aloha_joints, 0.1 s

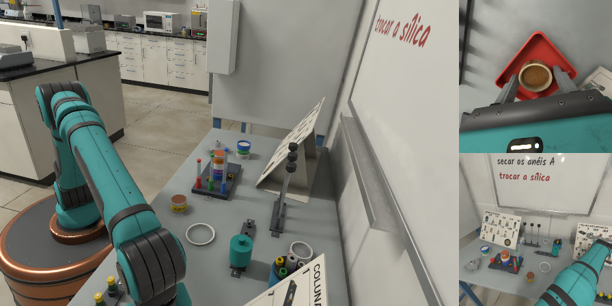R joints 42 29 74 0 77 9, 715 -579 17, 0 0 -100, 77 64 0, 69. Camera 855 -831 588, -12 87 -49, 98 18 7
[0.725, 0.500, 1.288, 0.002, 1.349, 0.153, 0.63]

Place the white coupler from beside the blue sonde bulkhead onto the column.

[0.725, 0.495, 1.269, 0.003, 1.374, 0.154, 0.63]
